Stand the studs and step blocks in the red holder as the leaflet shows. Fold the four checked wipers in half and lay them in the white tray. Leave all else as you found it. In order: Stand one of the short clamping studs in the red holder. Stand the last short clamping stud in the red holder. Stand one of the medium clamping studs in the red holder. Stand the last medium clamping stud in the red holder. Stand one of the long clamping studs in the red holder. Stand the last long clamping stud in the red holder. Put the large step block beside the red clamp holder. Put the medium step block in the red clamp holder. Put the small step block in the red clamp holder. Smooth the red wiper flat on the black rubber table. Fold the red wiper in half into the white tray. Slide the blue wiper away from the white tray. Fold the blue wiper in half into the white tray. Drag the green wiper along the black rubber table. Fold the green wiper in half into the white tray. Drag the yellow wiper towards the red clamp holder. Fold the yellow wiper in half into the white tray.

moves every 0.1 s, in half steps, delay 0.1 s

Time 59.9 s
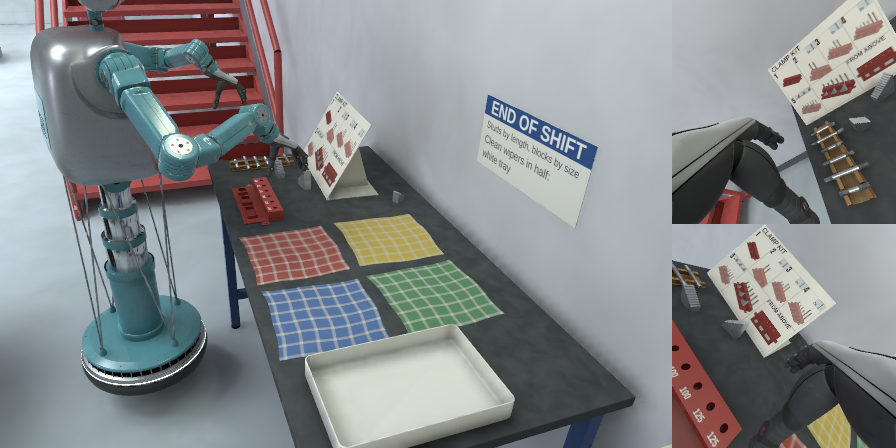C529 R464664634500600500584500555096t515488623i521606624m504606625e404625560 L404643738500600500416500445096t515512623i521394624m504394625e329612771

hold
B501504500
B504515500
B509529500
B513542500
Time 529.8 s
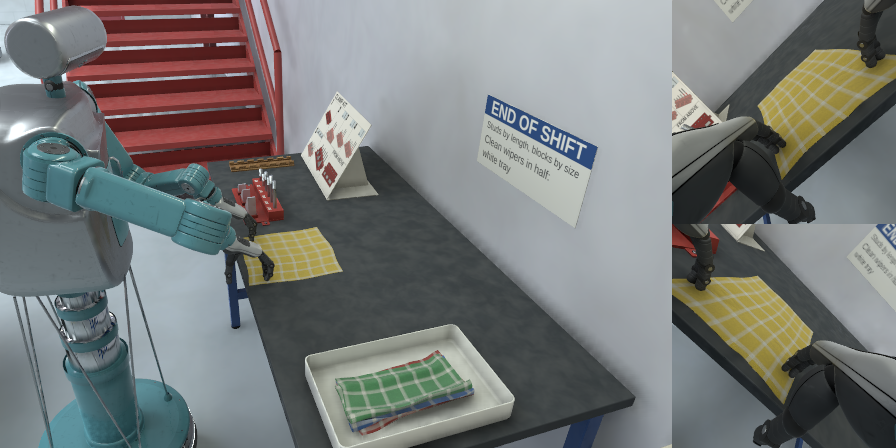C529 R445701540496600498594504533083t515498624i521596626m504595625e440622467 L429701590497600498406496467083t515503624i521404625m504404625e346671618

R464504487 L464506487
R464504487m500496501 L465506489
R471504489 L469506490
R476504492m500497501 L475506490m500505500
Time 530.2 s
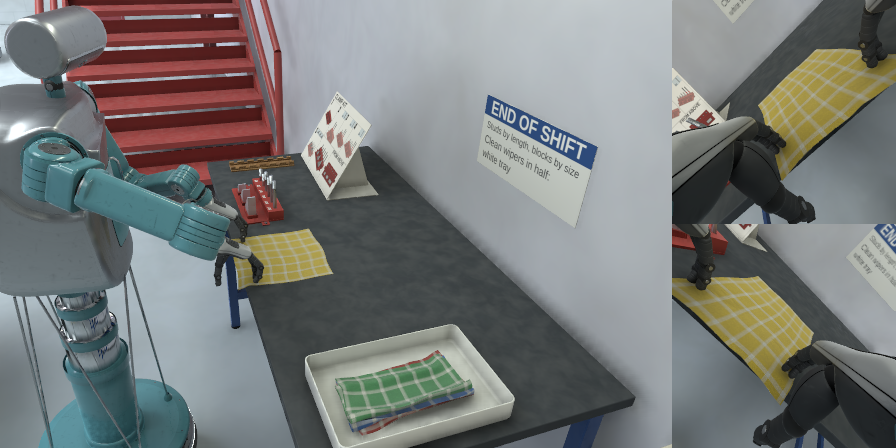C529 R439701537496600498594504533083t515498624i521596626m504594625e439624465 L422701588497600499406497467083t515503624i521404625m504405625e341672618

L483506494
R492504497
Rm500495500
hold
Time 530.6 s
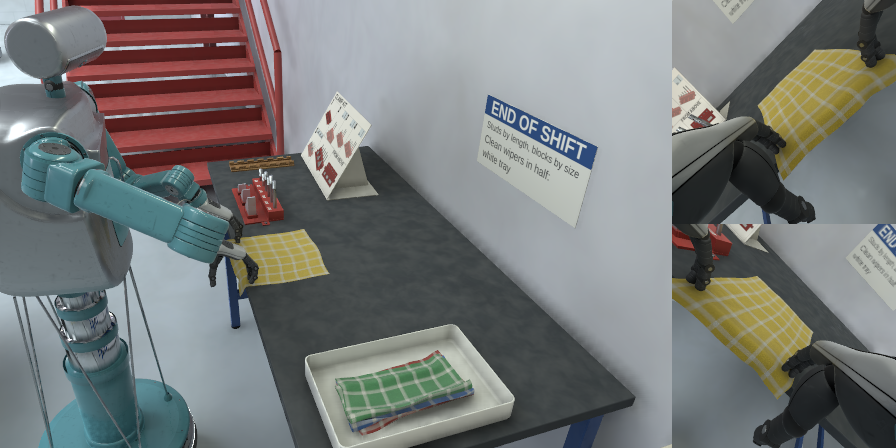C529 R436701536496600498594504533083t515498624i521596626m504596626e439625465 L419701586497600499406496467083t515503624i521404625m504405625e339673618

Lm500505501
hold
Rm500496500 Lm501504501
hold
Rt500501500i500498500m500497500 Lt500497500i500502500m500502500
R499502499 L497502500t500492501i500505501
R499498499500500500500t500503500i500497500m500496500 L497500500t500497500i500503500m500503500
R499494499502500496500t501506501m500498500 L499496499501500499500t500496500i500503500m500503500
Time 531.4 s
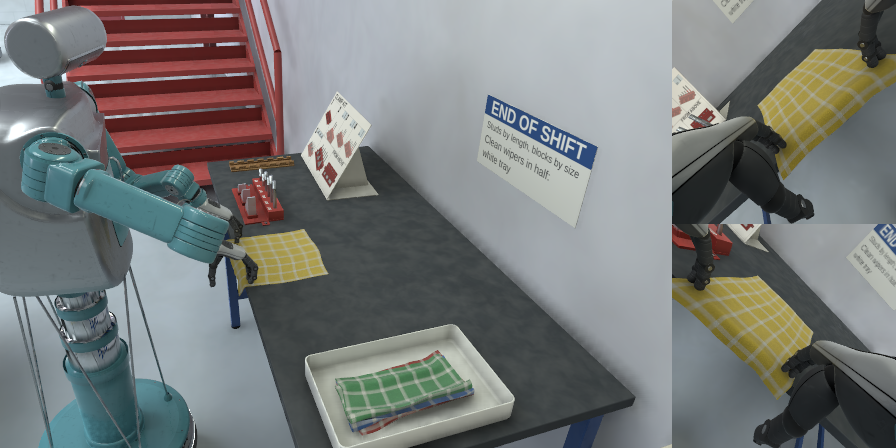C529 R436701536496600498594505533081t515499624i521594626m504595625e439625465 L419701586496600499406496467078t515498625i521407626m504404625e339673618

R500494500503500492500t500502500i500499500m500499500 L499494499503500492500t500501500i500499500m500501500
R500498500506500486500t500502500m500499500 L500496500505500485500t500499500i500501500m500501500
R500504500508500479500t500506500i500496500m500497500 L499502501507500480500t500495500i500504500m500502500
R499508499508500473500t500503500i500497500m500496500e491526508 L497508500510498475500t500497500i500503500m500504500
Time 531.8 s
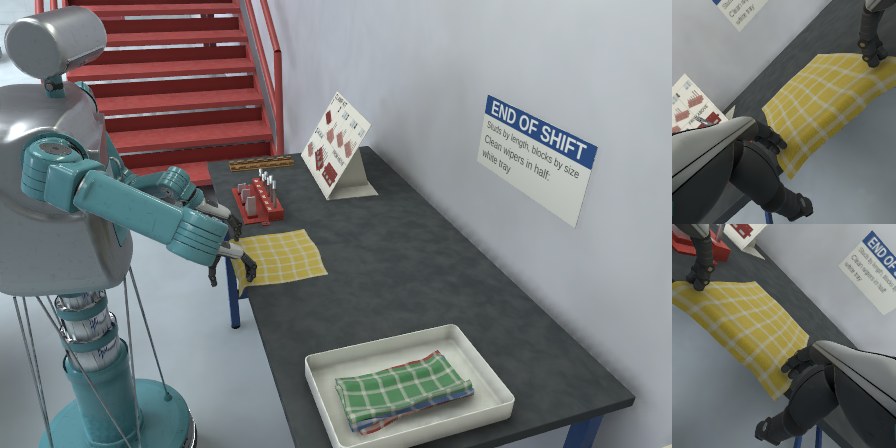C529 R436701536503600501594496534075t515503624i521593626m504593625e438626465 L419701587504600501406504467075t515498624i521408626m504406625e337673618

R497510500510500469500t500503500m500499500e491530514 L497512500511498471500t500497500i500504500m500505500
R497512500511500468500m500499500e488534514 L497512500510500469500i500501500m500501500
R497514500511500471500t500499500 L497512500510502469500t500495500i500503500m500501500
R497512500511500471500t500505500i500497500m500498500 L499512499510500469500t500498500m500504500
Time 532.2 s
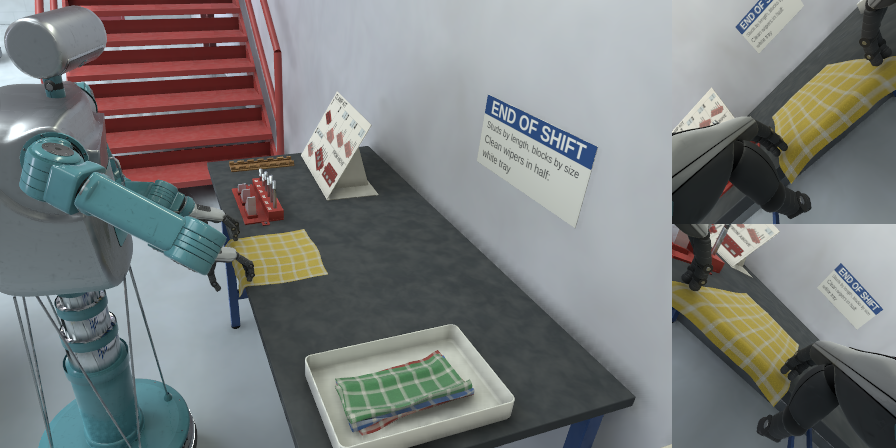C529 R437703537527596510590471532069t515506624i521590626m504590625e435634467 L420703587527596510410528468067t515493624i521412626m504410625e327673620

R499512501511500471500t500503500m500496500e476546503 L499512499510500469500t500497500i500502500m500502500
R500512500510500469500t500503500i500496500m500495500e469550496 L499512499511500471500t500500499
R500510500510500469500t500502500i500496500m500495500e466550493 L500512500511500471500t500497500i500504500m500505500
R500510500511500471500t500502500i500495500m500496500e465548494 L500510500510500469500t500497500i500502500m500502500
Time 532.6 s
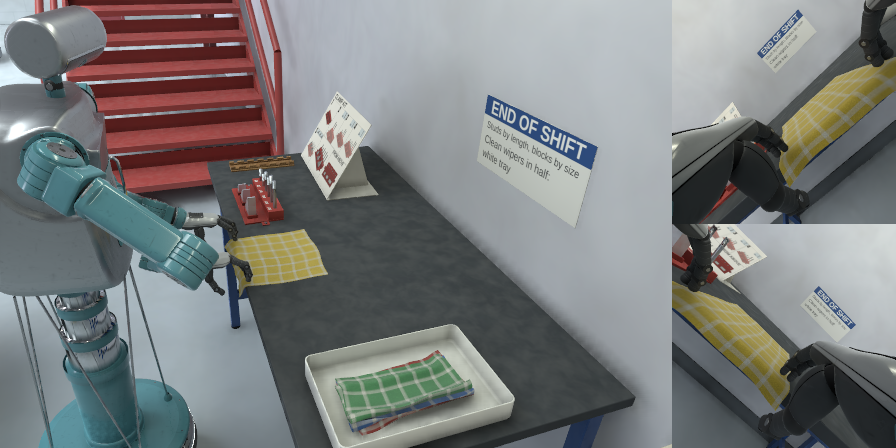C529 R437705537545588516583453530062t515509624i521586626m504586625e431641467 L420705587544588516417547470062t515491624i521414626m504413625e321673619

R501510501511500471500t500504500i500498500m500499500e465546494 L499510501510500469500t500499500i500501500m500501500
R501510501510500469500t500500499m500499500e463544496 L500510500513500469500t500498500i500503500m500504500
R500510500510500469500t500499500i500499500e463542498 L500510500513500469500t500496500m500502500
R503508500513500469500t500504500i500496500m500497500e462538500 L503508500510500469500t500499500i500501500m500501500
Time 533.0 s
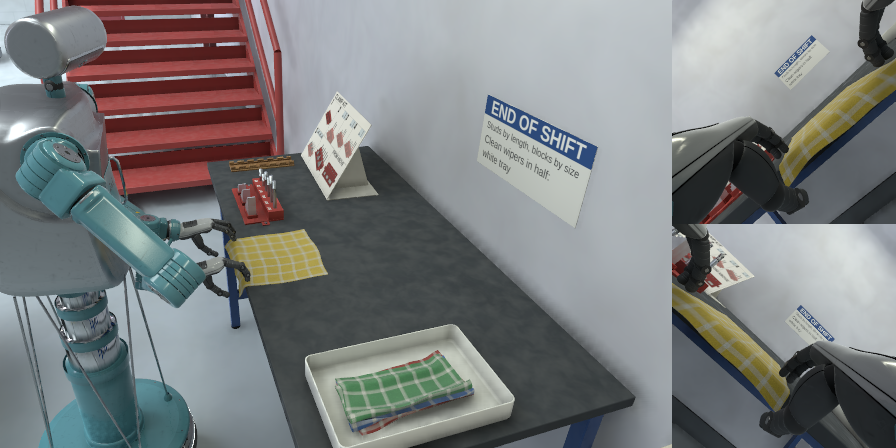C529 R438706537563575522570434525057t515511624i521583626m504583625e424651466 L421706587562575523430566475056t515488624i521418626m504417625e318673617

R503508500511500471500t500501500i500499500m500499500e462536500 L503508500510500472500i500501500m500501500
R501508501508500473500t500502500i500499500e465532500 L503506500510500475500t500495500i500504500m500503500
R500506500508500479500t500507500i500495500m500497500e469526499 L501506501508500479500t500499500i500501500m500501500
R501504501506500486500t500501500i500499500m500499500 L501502501505500485500t500497500i500502500m500501500
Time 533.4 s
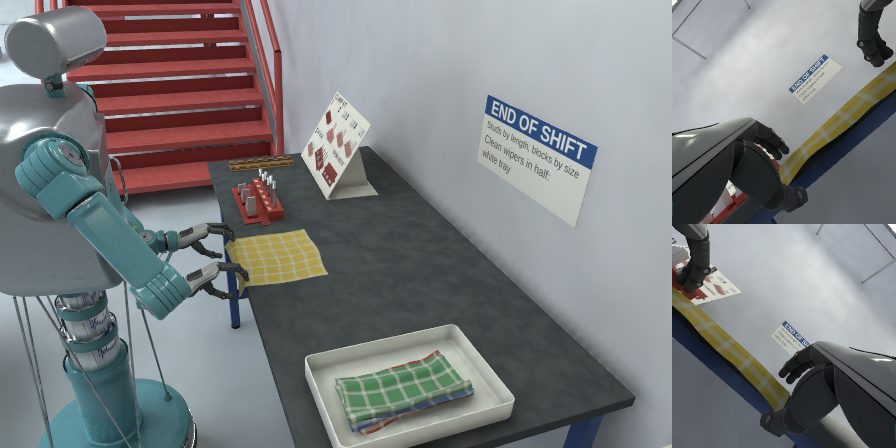C529 R439707538577557527554418519052t515514624i521580626m504582625e415659466 L422707587577558527445581481049t515485624i521421626m504419625e320674615

R500504500503500492500t500506500i500496500m500497500e485512498 L503502500502500490500t500501500i501500500m500502500
Rt500498500i500501500m500499500 Li501500500m500502500
L500500500i500500499
Li499500500
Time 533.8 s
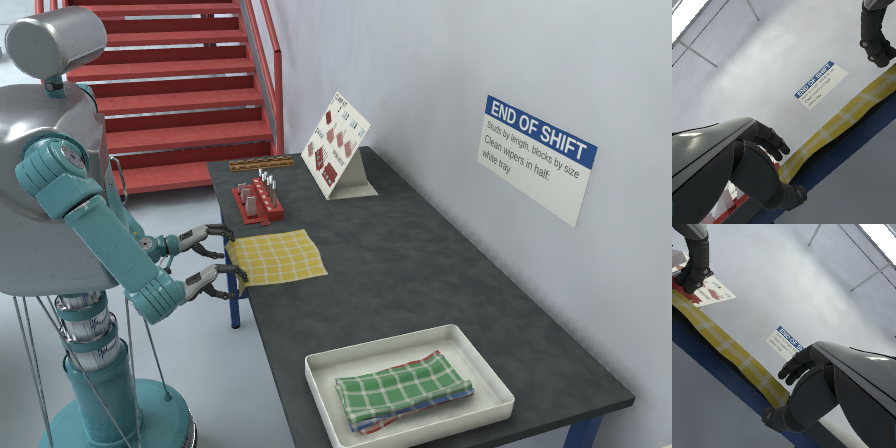C529 R439707538579554528551416518047t515517624i521578626m504579625e413661465 L422707587579554528449584482049t515485624i522421626m504420625e321674615

hold
hold
R504500502 L504500502
R508502503e494502497 L508500503501500499500
R513504505500500497500e492504497 L513500505
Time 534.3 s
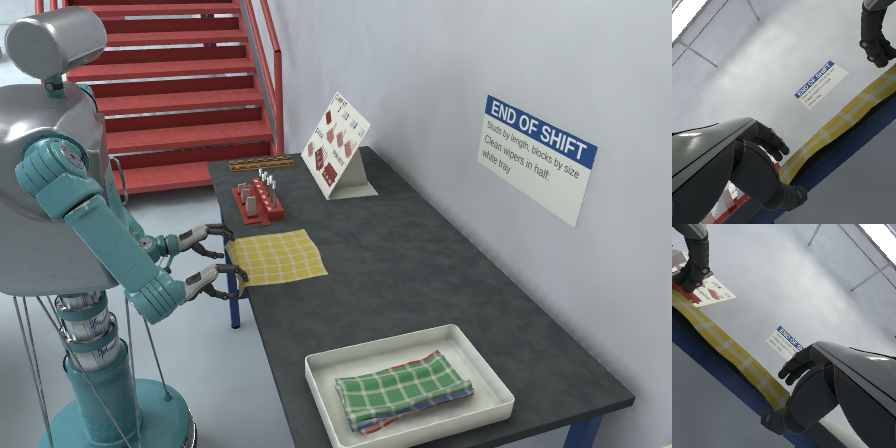C529 R439707538579554528551416518050t515515624i521579626m504579625e413661465 L422707588579554528449584482050t515485624i521421626m504421625e321674615

R515508505e490506498 L517500506501500499500
R520506507 L520500507
R521504508500498500500t500502500i500498500m500498500 L520500507t500499500i500502500m500502500
R517496506t500503500m500499500 L515496505t500497500m500501500
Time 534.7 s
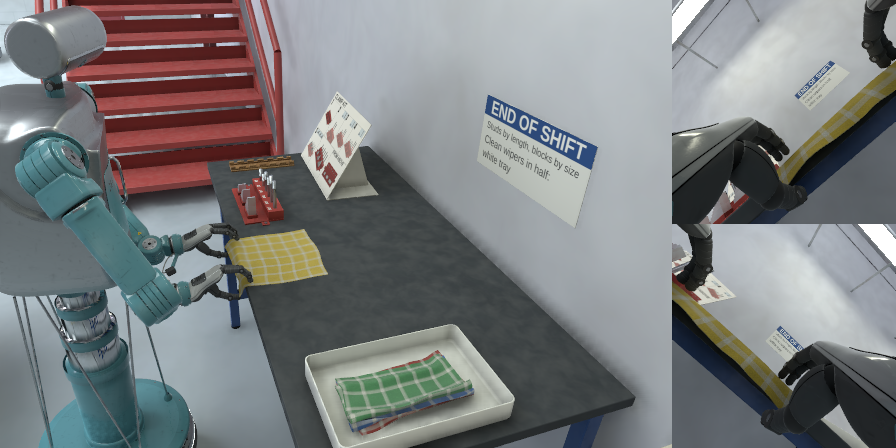C529 R442709539580553528550415518050t515515624i521579626m504579625e411662465 L426707589580553528450585482050t515485624i521421626m504421625e324674615

R508490503t500501500i500499500m500499500 L510490505t500499500m500501500
R500484500t500501500i500499500m500499500 L501484501m500501500
R494482497t500506499i500495499m500497499 L496484498t500495499i500504499m500503499
R492480497t500503500i500496500m500496500 L492486497t500497500i501504500m500504500
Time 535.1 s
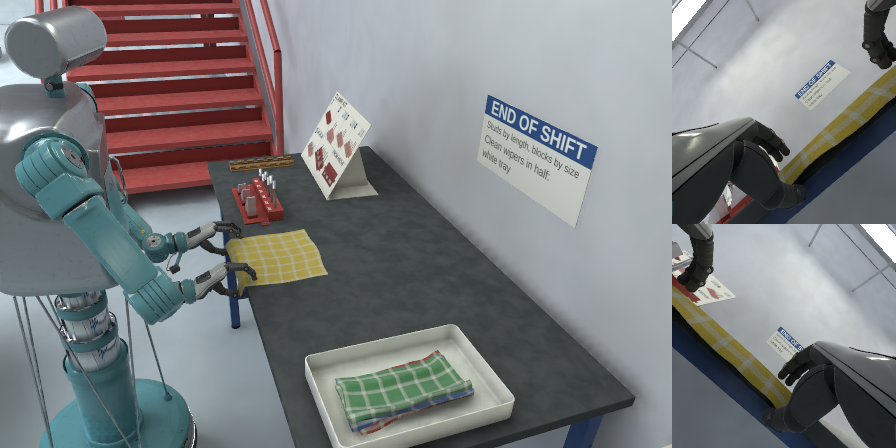C529 R445707540580553529550415518047t515517624i521578626m504578625e413661465 L428705590580553528450585482047t515484624i521423626m504422625e325674615

R492480497t500501500i500499500m500499500 L492484497t500496500i501505500m500505500
R493480498t500504500i500497500m500498500 L493484498501500499500t500497500i500504500m500504500
R496480498t500502500i500496500m500497500 L496484498t500497500i500504500m500505500
R500482500t500504500i500495500m500495500 L499488499t500497500
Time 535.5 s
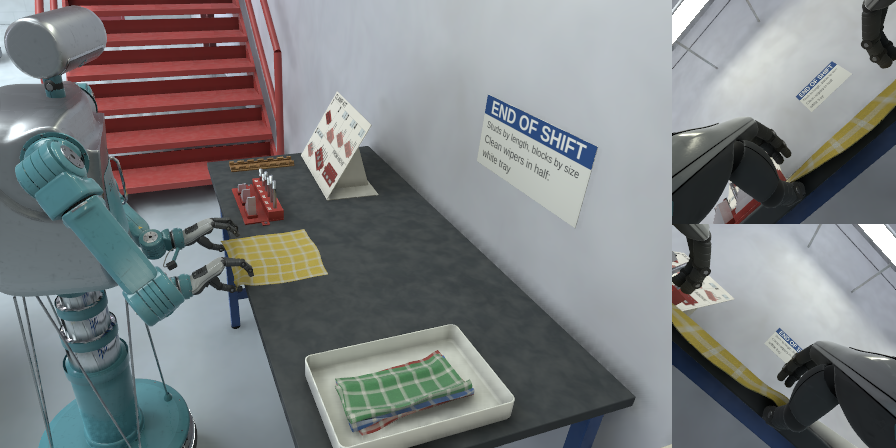C529 R443703539580553528550415518040t515520624i521574625m504575625e413660463 L426702589580553529450585483037t515480624i521428625m504427625e323674616

R501488501 L501490501t500501500i500499500m499500500
R501494501t500504500i500497500m500499500 L501494501t500496500i500503500m500501500
Rt500499500i500499500m500499500 Lt500498500i500501500
Rt500501500i500498500 Lt500496500i500503500m500502500
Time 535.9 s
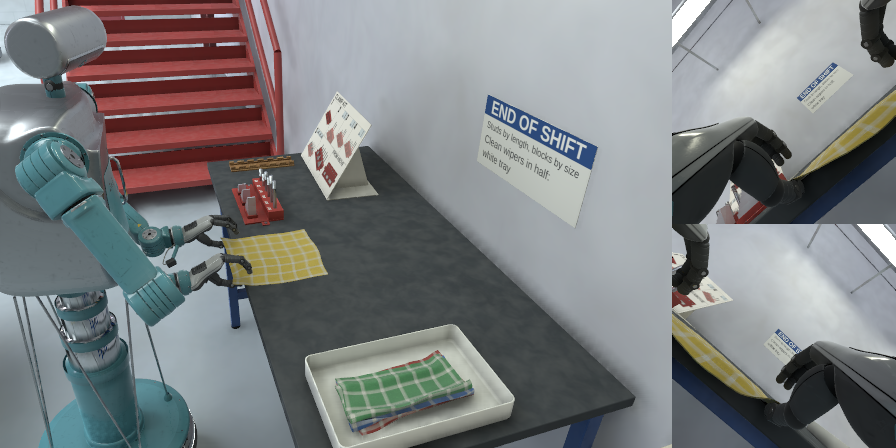C529 R443700539580553528550415518031t515524624i521569625m504571625e414659462 L426700589580553529450585483033t515478624i521430625m504429625e322673616

Ri500501500m500499500 Lt499500500i500499500m500501500
Rt500501500m500499500 Li500499500
Li500499500
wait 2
Lt500497500i500503500m500502500
R499502499t500504500i500497500m500499500 L500502500t501496500m500501500
Rt500501500i500498500m500498500 L499504499t500499500i500502500m500502500
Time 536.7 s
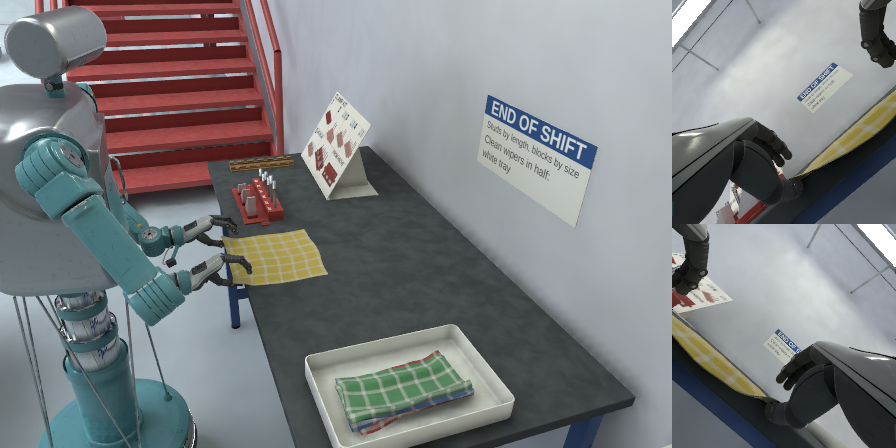C529 R443700539580553528550415518030t516524624i521569625m504569625e414659462 L426700589580553529450585483028t515475624i521432625m504432625e322673616

R497504500t500504500i500495500m500496500 L496504498t500496500i500505500m500505500
R497504500t499504500i500495500m500496500 L496504498i500505500
R496504498i500495500m500495500 L497504500t500496500i500505500m500505500
R496504498t500504500i500495500m500495500 L497504500t500496500i500504500m500505500
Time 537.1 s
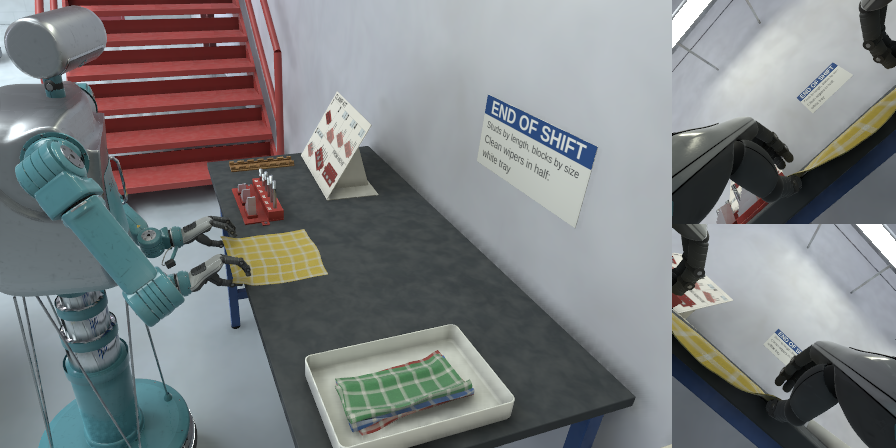C529 R442701539580553528550415518021t515529624i521564625m504565625e414659462 L426701589580553529450585483019t515471624i521437625m504437625e322673616

R496504498t500503500i500495500m500495500 L497504500i500505500m500505500
R497504500t500503500i500495500m500495500 L497504500t500497500m500505500
R497504500t500504500i500495500m500495500 L499504499t500496500i500506500m500505500
R497504500t500504500i500495500m500495500 L499504499t500496500i500506500m500505500
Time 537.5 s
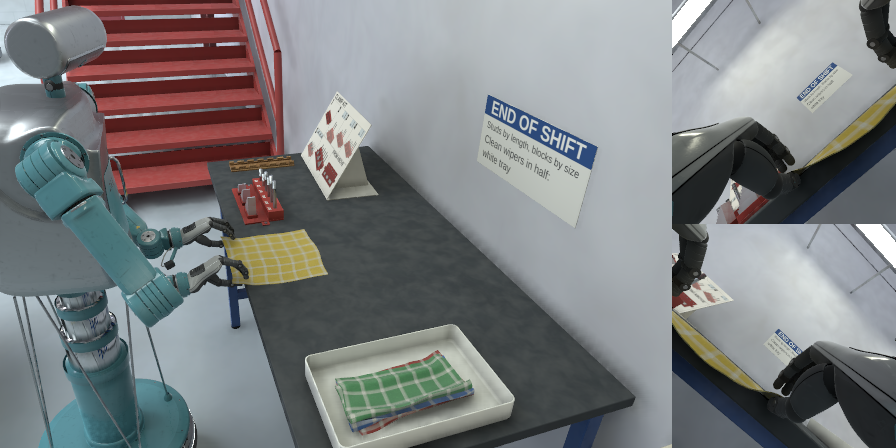C529 R442701539580553529550415518011t515533624i521558626m504559625e413660462 L425702589580553529450585483010t515467624i521442626m504442625e322673616

R497504497t500504500i500494500m500495500 L497504500t500496500i500506500m500505500
R499504499t500504500i500494500m500495500 L497504500t500496500i500506499m500505500
R499504499t500504500i500494499m500495500 Lt500496500i500506499m500505500
Rt500504500i500494498m500495500 L499500499t500496500i500505499m500505500
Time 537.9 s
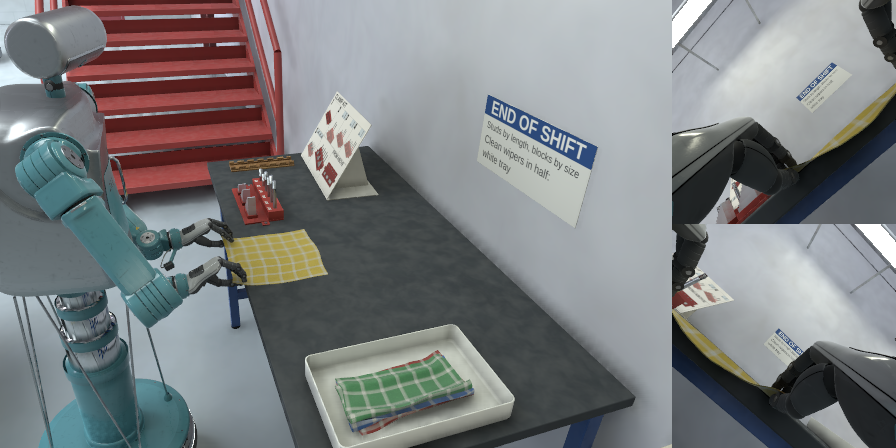C529 R441702539580553529550415518001t515537624i521552626m504553625e413660462 L425702589580553529450585483000t515463624i521448626m504448626e322674616

Rt500505500m500495500 Lt500495500m500504500
Rt500506500m500495500 Lt500493500
Rt501508497i499495498m500497498 Lt500496499m500502499
Rt501515495i498490497m500495497 Lt500489496i499508497m500505498
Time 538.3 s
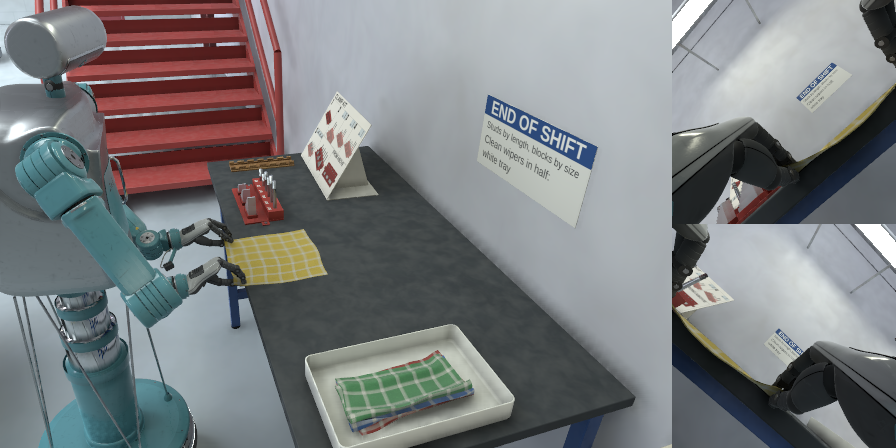C529 R441702538580553529550415518000t515537626i522551626m504550627e412660462 L424702588580553529450585483000t515462626i522449626m504452626e322674616

Rt502520492i498486495m500493496 Lt501483494i498512495m500506497
Lt501480492i498514494m501507496
Lt501481493m501505497
hold
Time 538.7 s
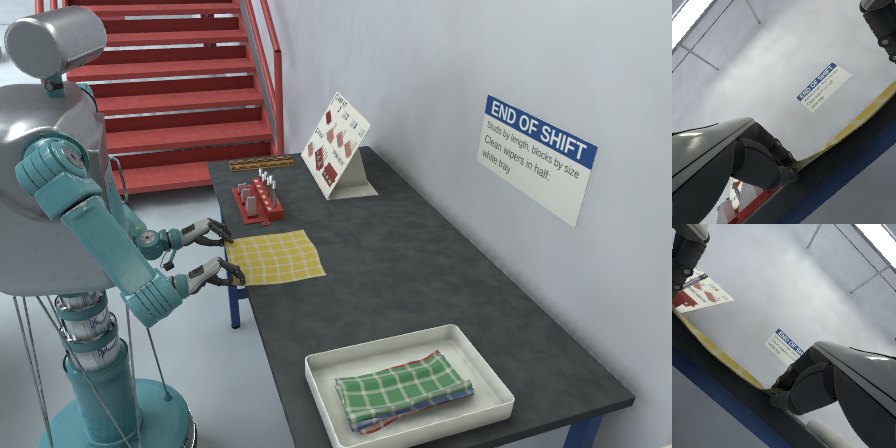C529 R441702538580553529550415518000t515538625i521549625m503548625e412660462 L424702588580553529450585483000t516460625i524451625m504454625e322674616

hold
Li494511495
hold
R501498501
R504494502 L499496499499500501500
R504488502499500501500 L500488500
R504482502498500504500e513488496 L501480501498500504500
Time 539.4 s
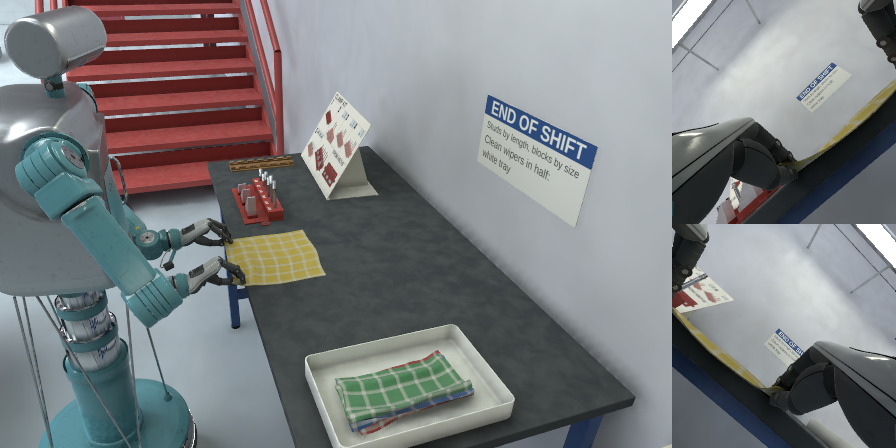C529 R441702539580553529550415518000t515538625i521549625m503547625e413660462 L424702588580553528450585483000t515460625i524451625m504454625e321674616

R504474502500500506500e516486494 L504474502500500506500
R507468502498500507500e516484491 L507468502498500507500
R510464505497500508500e518482487 L508464503497500508500
R514458506495500510500e519478488 L513460505497500511500
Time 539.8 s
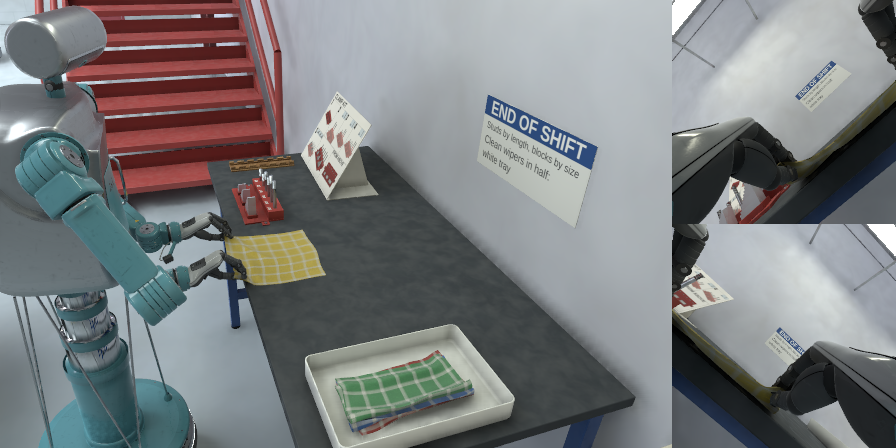C529 R442697539578557528553418519000t515538625i521549625m503547625e416657460 L425697588578556528447583482000t515460625i524451625m504454625e320673617

R518456508495500513500e522474488 L520458507495500513500e508498509
R522454507497500514500 L524454508495500513500e515498508
R524454508497500514500 L524452508494500514500e518500505
R524452508494500514500 L522452507495500515500e524502502
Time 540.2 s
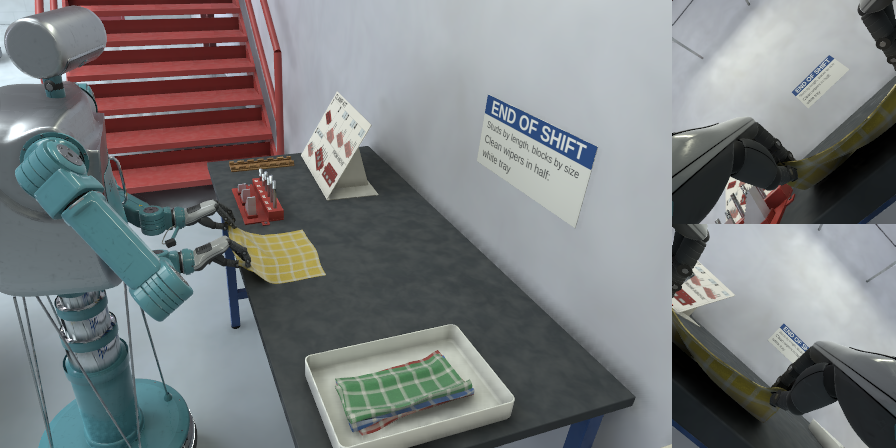C529 R446688540572564526560423522000t515538625i521549625m503547625e420652458 L428688590572564526440577479000t515460625i524451625m504454625e321673618

R521454508494500514500 L522454507497500514500
R520460507495500513500 L520460507495500513500
R514470506498500510500 L515468505495500510500
R510480505498500507500 L510478502498500507500
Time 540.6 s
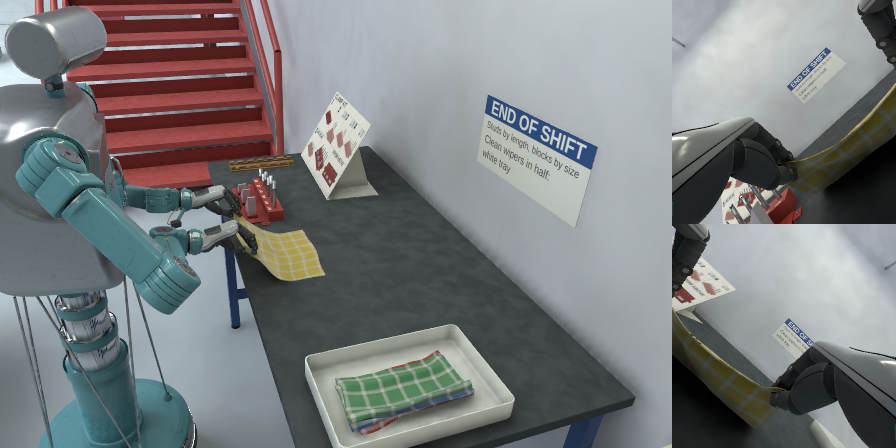C529 R450679542565572523568431524000t515539625i521549625m503547625e424646456 L433679591565572523432569476000t515460625i524451625m504454625e327673619

R507488502 L504488502
L501496501
hold
hold
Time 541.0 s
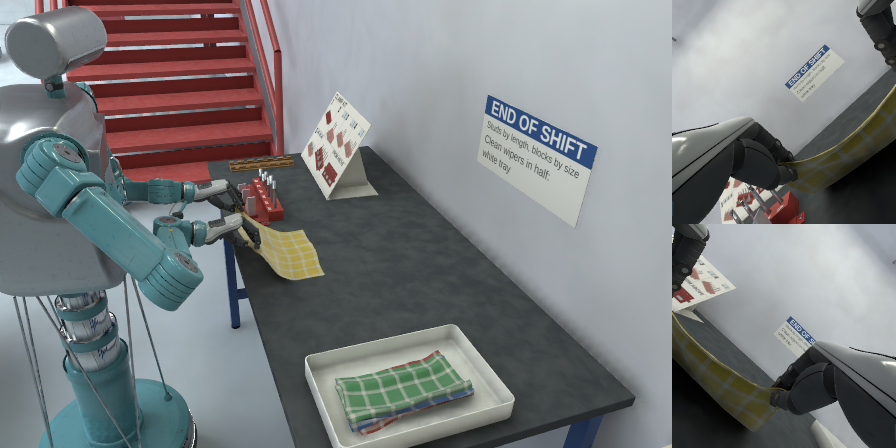C529 R452676542563574523570433525000t515539625i521549625m503547625e426645456 L434676591563574523430567476000t515460625i524451625m504454625e329673619

hold
R503494500499500501500 L504494502499500501500
R506488503498500504500 L507488502498500504500
R513478505498500507500 L513476505498500507500
R518468505497500508500 L517468506497500508500
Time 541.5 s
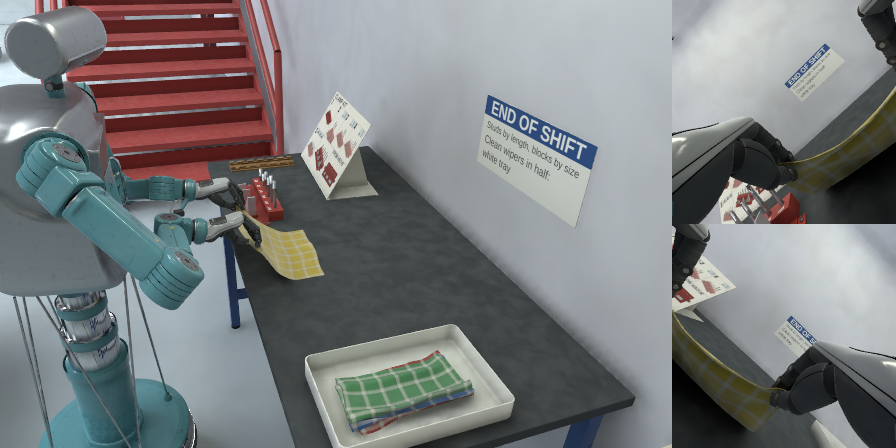C529 R452675543562576522571435526000t515539625i521549625m503547625e426644456 L435675592562575522429566475000t515460625i524451625m504454625e330673619

R524454508497500511500e524466505 L525456510495500513500
R528448510494500514500e528460507 L529448511495500515500
R532442511495500515500e527458508 L531442513495500515500
R531440510495500515500e525458510 L529440511495500515500
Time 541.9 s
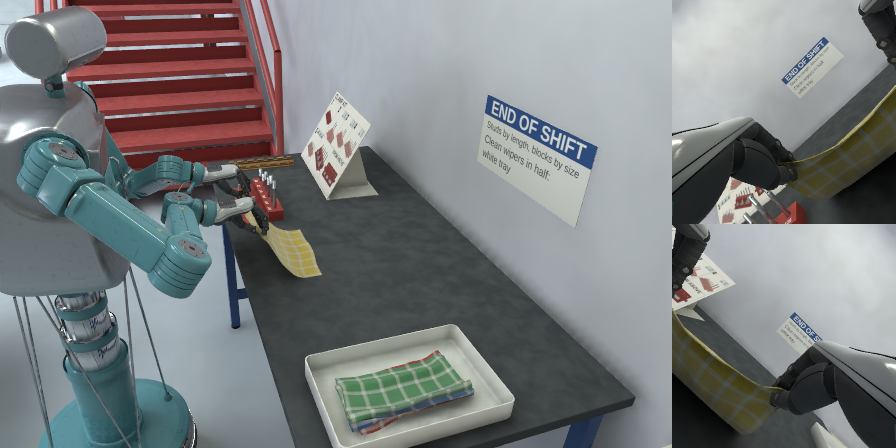C529 R457665544555581519577442528000t515539625i521550625m503547625e431638457 L440665594555581520423558473000t515460625i524451625m504454625e340672619

R528438510495502515500e525458512 L529438511494500517500
R522438509494504517500e523460519 L528438510495502515500
R515436508495506515500e522462524 L525436510495506515500
R508436506497508514500e521464526 L524436511495508515500e575460510
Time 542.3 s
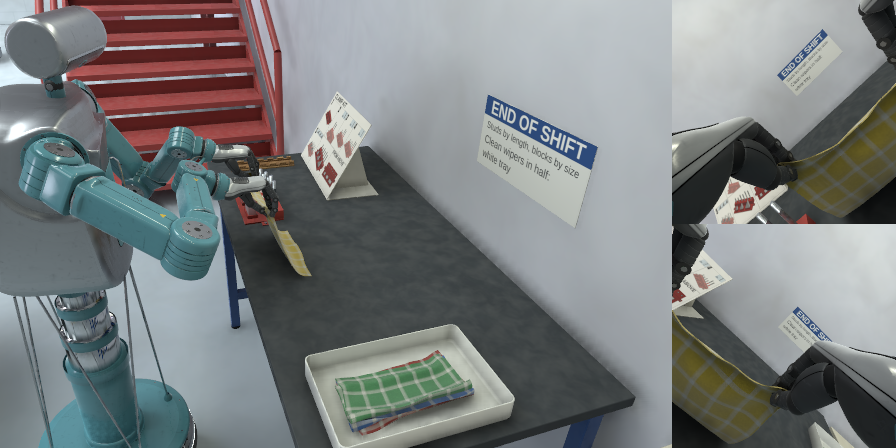C529 R462653546545588515583452528000t515539625i521550625m503547625e436629460 L446653596545588516417548472000t515460625i524451625m504454625e356668618

R501436504497510514500 L521434511497512514500e572446529
R496436504497514514500 L518436511498512513500e564442534
R488442505497516511500 L516442512497514511500e553450525
R483450505498518510500 L514450512495516510500
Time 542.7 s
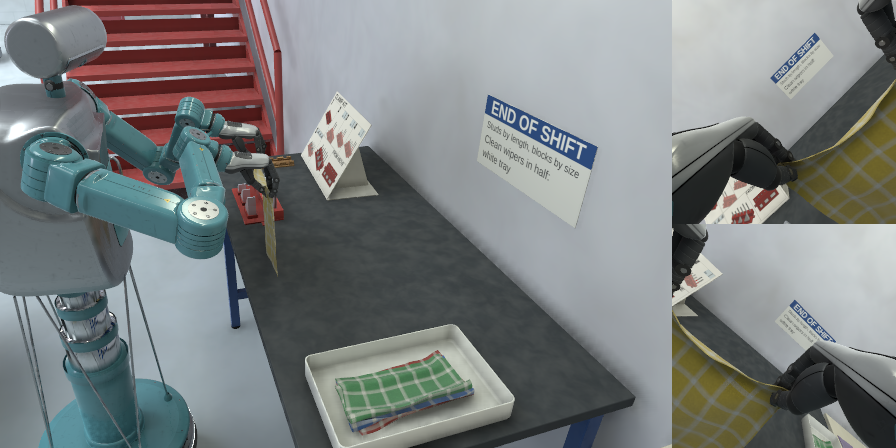C529 R462639547537592510590461522000t515539625i521550625m503547625e440621466 L449639598537592510410538479000t515460625i524451625m504454625e371658622

R476460509498520507500e516456553 L514460512498520507500
R470470511498520507500e519398542 L512468513500522506500
R465478513498522504500e514358542 L509476516501524504500
R466484510500526503500e501360548 L509484516500526503500
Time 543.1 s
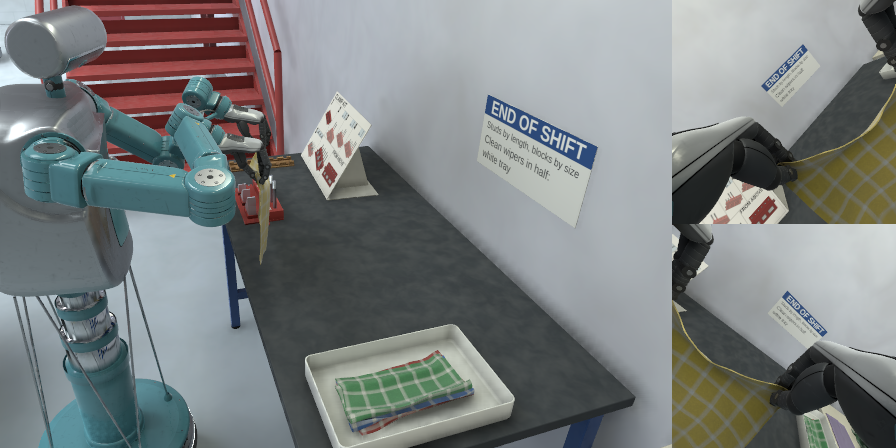C529 R456632549533594504594466510000t515539625i522550626m503547625e443610476 L452632600533594504406533492000t515460625i524451625m504454625e377651625

R464488511501528504500e488380557 L509486516500526503500
R463488513501528504500e479400560 L509486513500524503500e499492514
R463486515501526504500e475416561 L509486510500524503500e502484514
R463486515500526503500e470430560 L509488510500526503500e504482516
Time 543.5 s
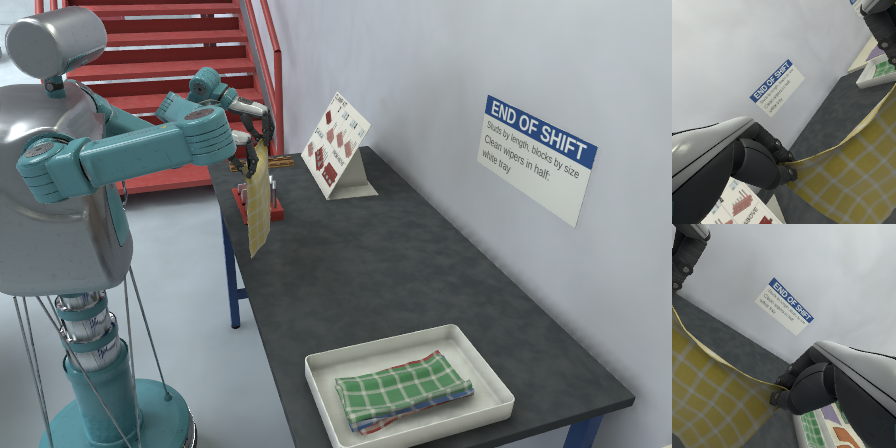C529 R449629551532595498594468491000t515539625i522550626m503547625e442584488 L454628603531595498405531509000t515460625i523451625m504453625e378647629

R464486517500526503500e468442559 L509488510501526501500
R462488518500526503500e465448556 L508486509501526501500
R462488521501524504500e464458555 L508488506500524503500
R462488521501524504500e464466552 L508488506500524503500
